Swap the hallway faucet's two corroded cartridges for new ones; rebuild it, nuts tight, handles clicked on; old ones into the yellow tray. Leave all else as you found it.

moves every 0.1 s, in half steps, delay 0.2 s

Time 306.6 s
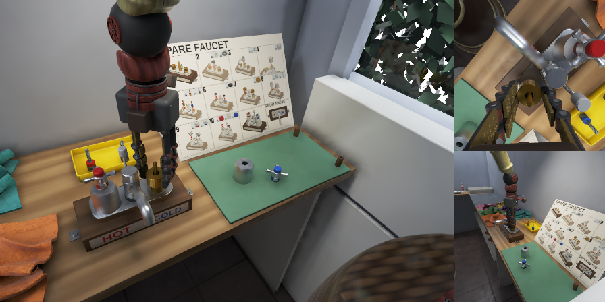C539 R475598347500600500408500540039e516440305

R504496498499614502510
R504496498500614500507
R504496498500608500500
R504496498500570500500
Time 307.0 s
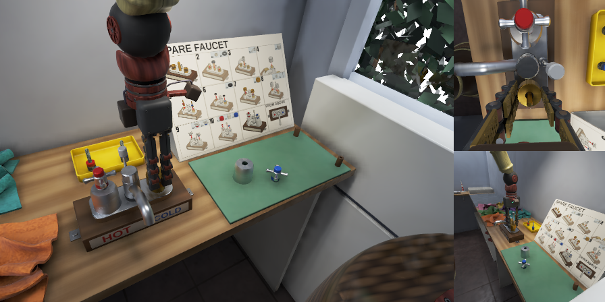C539 R475598347500600500457500590039e516440305

R503496497500520500500
R501498498500458500500
R501498498500412500500
R501498498500390500500
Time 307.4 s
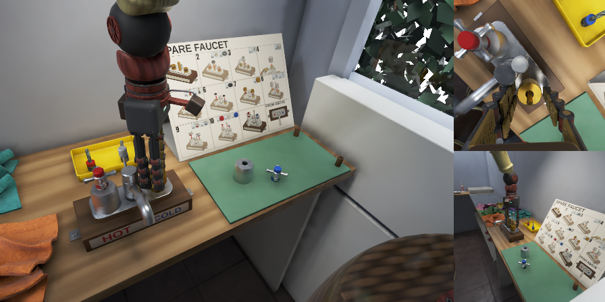C539 R475598347501600500503500600046e516440305

R501496498500386500500
R503496497500386500500
R504496498502386501486
R503496500502386501500
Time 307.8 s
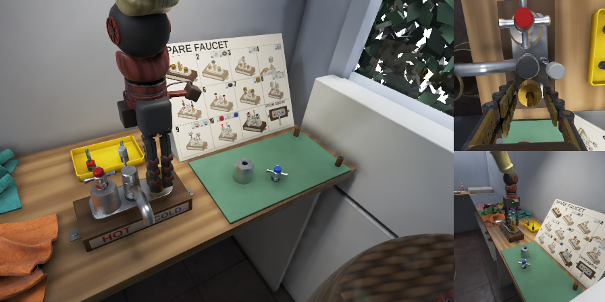C539 R475598347500600500433500574046e516440305

R503496500500394500500
R501496498500432500500
R503496497500472500500
R503496497
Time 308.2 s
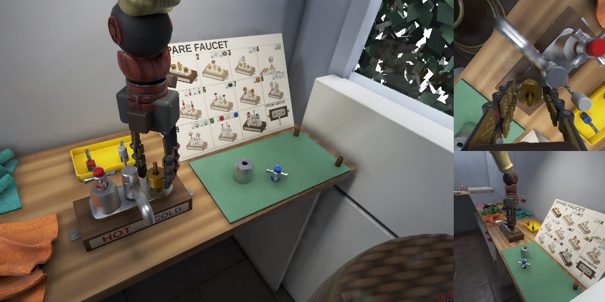C539 R475598347500600500401500514046e516440305

hold
hold
hold
R503496497500502500490
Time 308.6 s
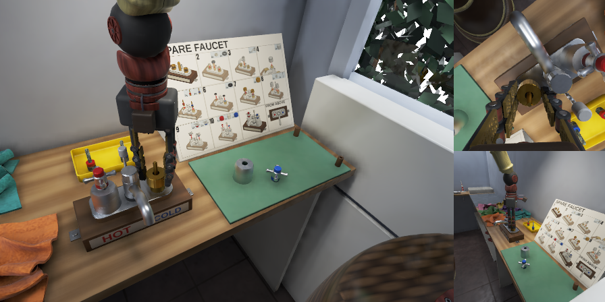C539 R475598347500600500400500501040e516440305

hold
hold
R504496498500544500500
R504496498500590500500
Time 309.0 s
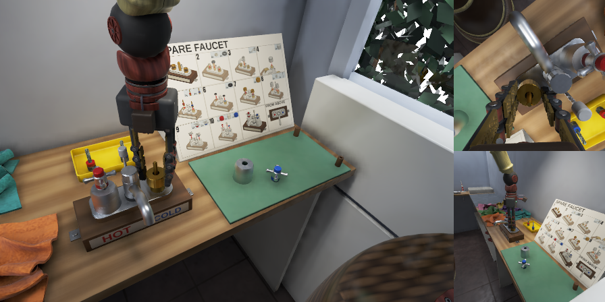C539 R475598347500600500400500502039e516440305

R504496498500612500500
R504496498500614500500
R503496497500616500500
R503496497499616502510
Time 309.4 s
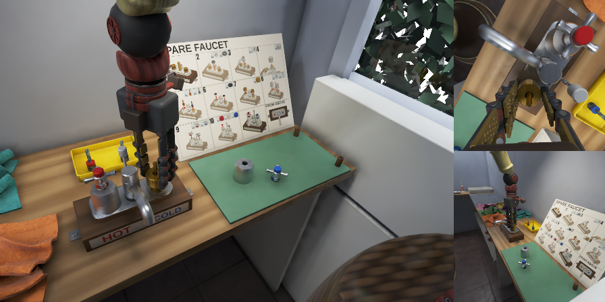C539 R475598347500600500418500558039e516440305

R503496497499616502507
R504496495500608500500
R504496495500570500500
R504496495500520500500
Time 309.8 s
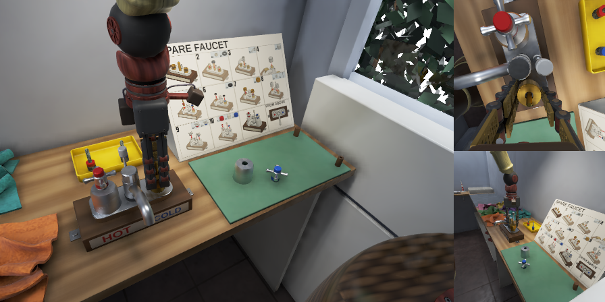C539 R475598348500600500476500597039e516440305

R503496500502460501500
R502496501500414500500
R502498501500392500500
R502498501500386500500
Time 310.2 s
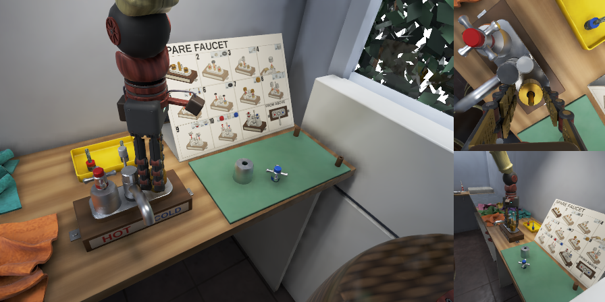C539 R475598347500600500486500599046e516440305

R503496497500386500500
R503496497500386500486
R503496497500386500500
R503496500502392501500
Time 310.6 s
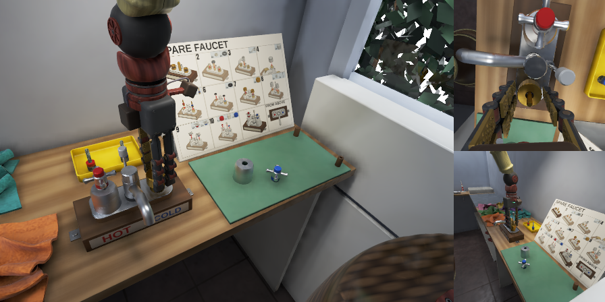C539 R475598347500600500425500567046e516440305

R501496498502432501500
R503496497500480500500
R503496497500540500500
R503496497500586500500
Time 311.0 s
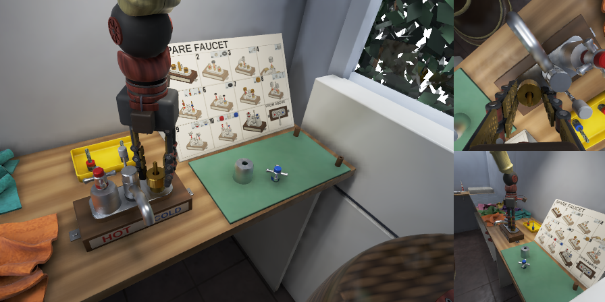C539 R475598347500600500400500504040e516440305

R503496497500610500490
R503496497499614502500
R504496498499616502500
R504496498499616502510
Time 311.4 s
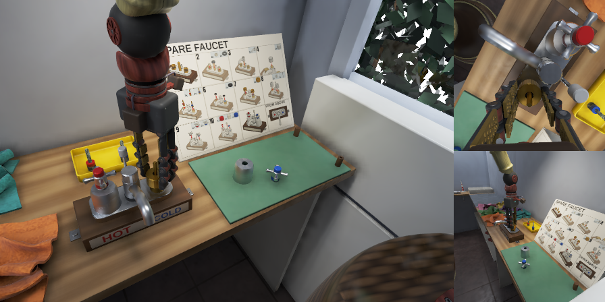C539 R475598347500600500418500558039e516440305

R504496498502616501506
R504496498502608501500
R500496497500458500500
hold
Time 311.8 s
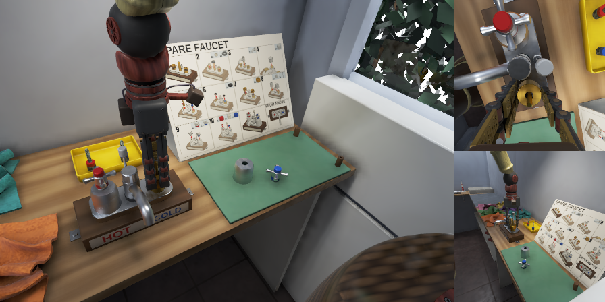C539 R475598348500600500476500597040e516440305

hold
R503496500500484500500
hold
R504496498500496500500
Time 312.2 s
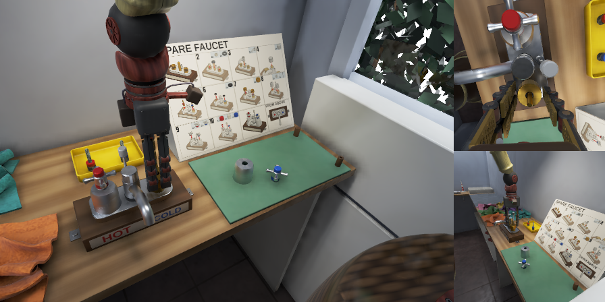C539 R475598347500600500458500591046e516440305

R504496498499484502500
R503496497499482502482
R501498498500488500500
hold
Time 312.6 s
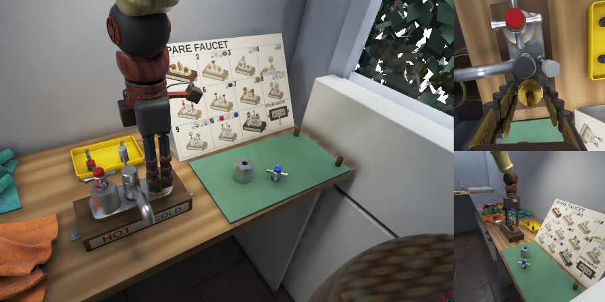C539 R475598347500600499452500588046e516440306

hold
R504496498502508501500
R504496498502518501500
R504496498500526500500
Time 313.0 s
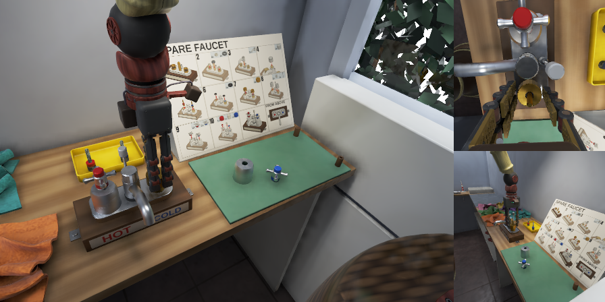C539 R475598347500600500449501586043e516440306

R503496497500528500500
R503496497500528500500
R504496498499528502500
R504496498499526502500
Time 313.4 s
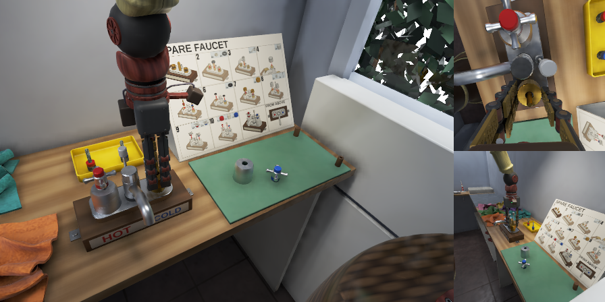C539 R475598347500600500465500594040e516440305

R503496497500524500500
R503496497500518500500
hold
hold
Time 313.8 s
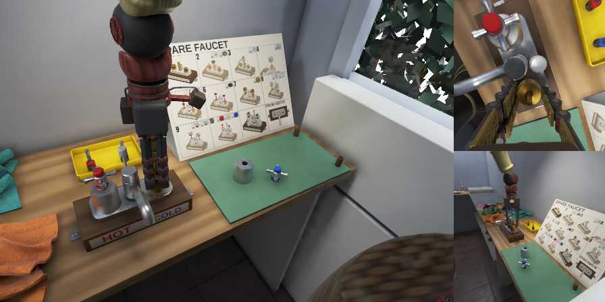C539 R476598348499600500478500598039e516440305

R503496497498504499510
hold
hold
hold
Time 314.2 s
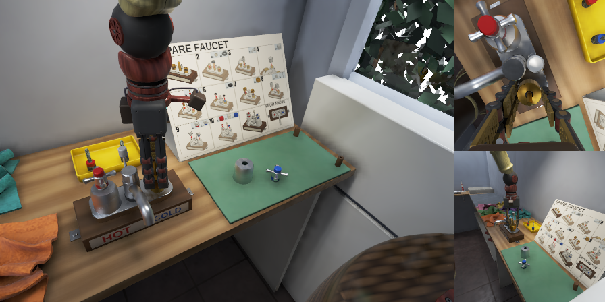C539 R476598348500600500481500598039e516440305

hold
hold
hold
hold
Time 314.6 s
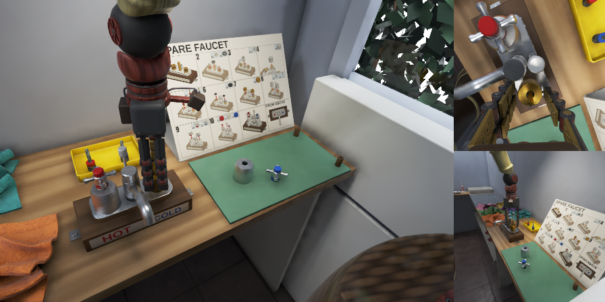C539 R476598347500600500482500598050e516440305

R501496498
hold
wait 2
R503476500
R503456500
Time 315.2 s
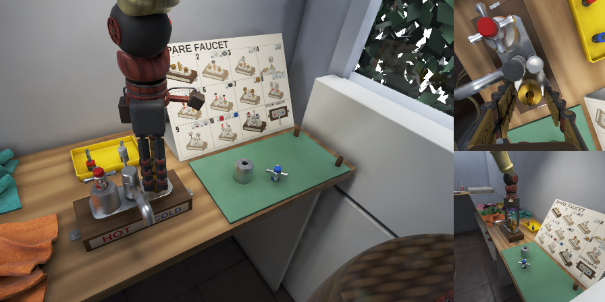C539 R475598347500600499483501599049e516440306

R503442500
R505444497500500500514
R510456500500494500500
R519472508500490500500
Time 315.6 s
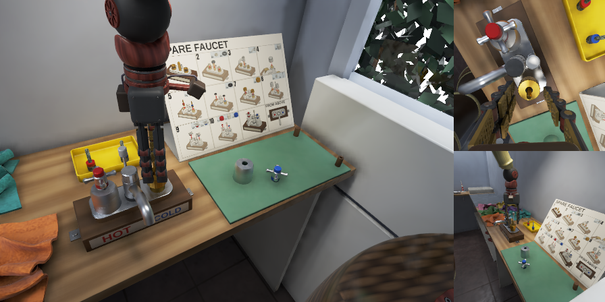C539 R476590347500600500483500599049e520434302

R542494518500486500500
R563508530500484500500
R584520540500484500500
R594524546500484500500
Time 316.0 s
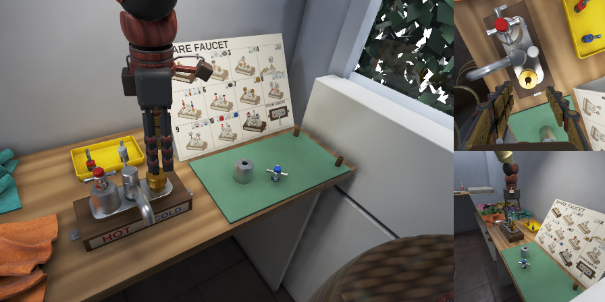C539 R481586350500600500475500597064e524432303

R599526547501486498500
R599528547501486498500
R596528544501486498500
R590528545501486498500
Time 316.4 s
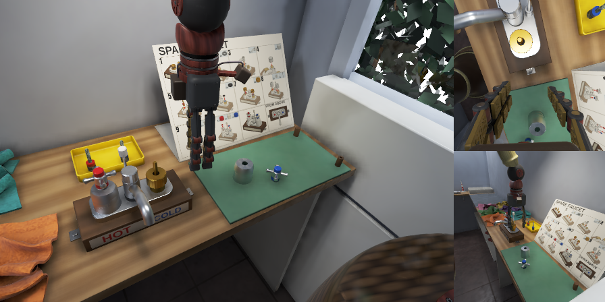C539 R497591359499600499466501594063e530434309

R579526539501486498500
R567522531501486498500
R551520523503486500500
R539518516503486500500
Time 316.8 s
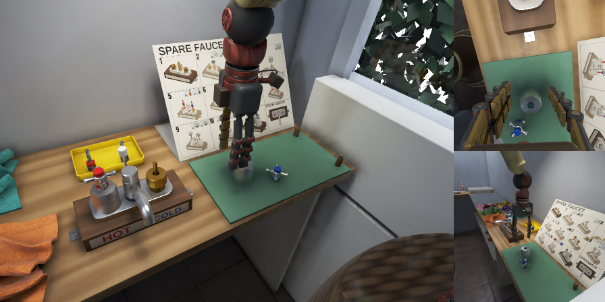C539 R516597368499600499457501590063e539438317

R522510508501490498500
hold
hold
hold
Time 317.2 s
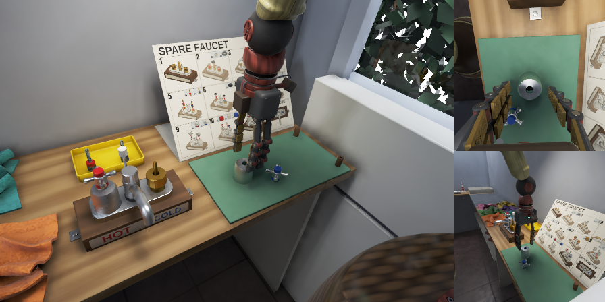C539 R524601371499600499449500586063e542441321

R501514498
R501530498503498500500
R500536497
R501528498500500500480
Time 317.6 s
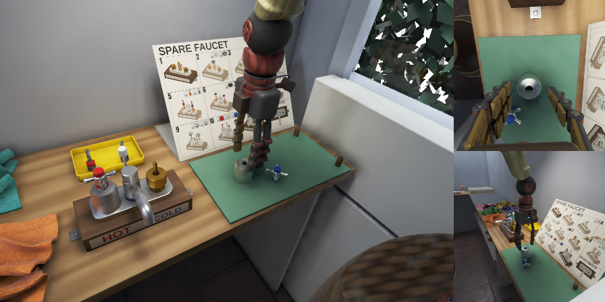C539 R524603371500600500448500586063e541443323

R501514498500500500500
hold
hold
hold
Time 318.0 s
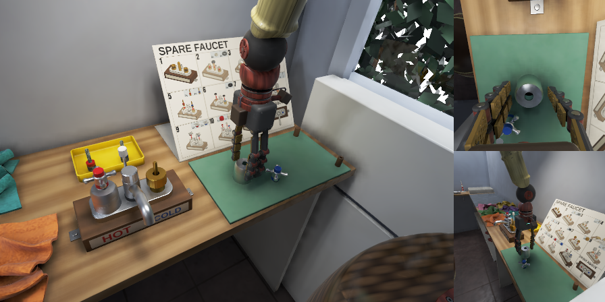C539 R523609372500600500447500585062e540446325

hold
hold
R503478500
R503454497500500500494
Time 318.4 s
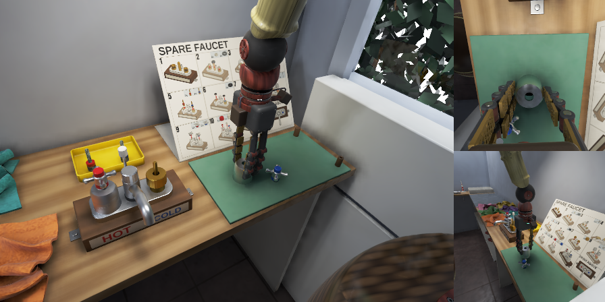C539 R523609371500600500447500585047e540446325

R498426496
R490410490
R476400485
R460404476
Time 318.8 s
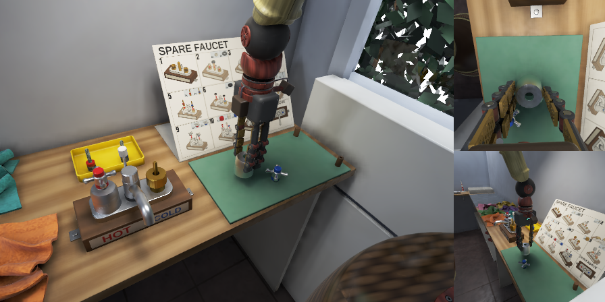C539 R523599371500600501447500585047e542437318

R438416468
R423432461
R413452455
R408470451
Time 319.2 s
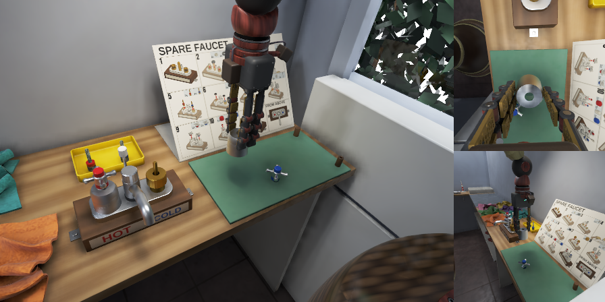C539 R513580366501600501447500585047e540427306

R405484449
R407492450
R414498454
R423502458
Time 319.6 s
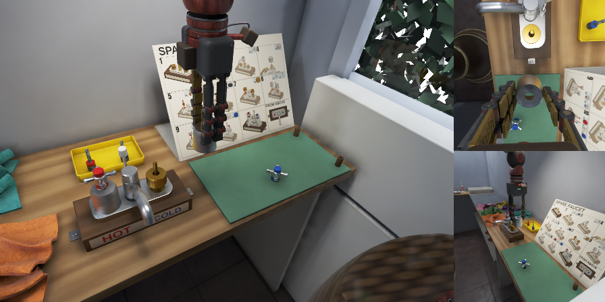C539 R496575358501600501447500585047e534425301

R438506465
R453510472
R470518483
R485526490
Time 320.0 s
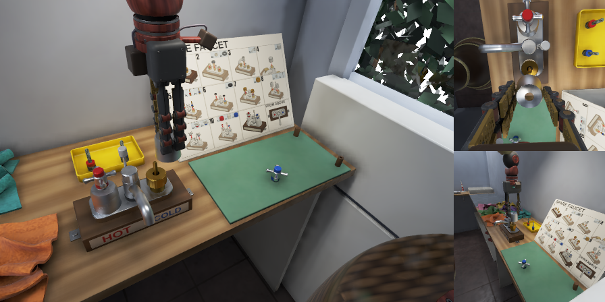C539 R478576349501600500447500585047e525427298

R497534495
R500532497500500503500
R503520497
hold
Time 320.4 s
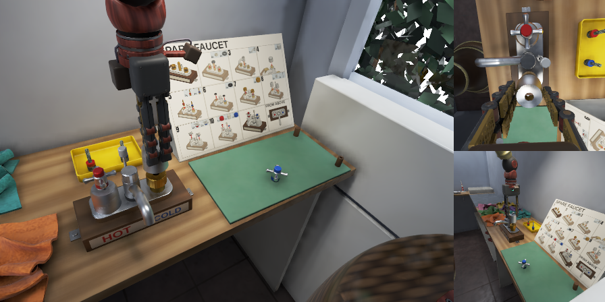C539 R475582348501600500447500585047e522430299

hold
hold
hold
R503500497505500504500
